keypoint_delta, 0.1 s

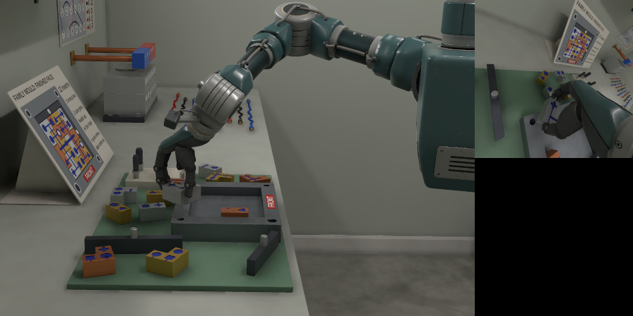R -114 420 1197, 1 100 1, -74 0 68, 49, tips 15 13 125, 23 78 125, 7 78 125, -10 42 56, -22 41 51. Base. Camera 1382, 1 29 96, 100 -2 0

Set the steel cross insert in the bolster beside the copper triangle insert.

R521498503497500521501501475t503535491i498481496m499481494r500500500l501500500 B500500500
